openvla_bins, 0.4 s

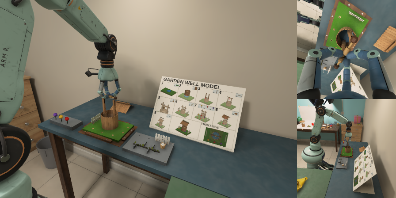R -195 -10 723, -4 93 37, 45 -32 83, 6, tips 0 -17 133, 7 5 131, -6 5 132. Base. Camera 454, 4 -93 -37

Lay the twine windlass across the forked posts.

126 133 132 129 115 124 0 128 128 128 128 128 128 128 128 128 128 128 128
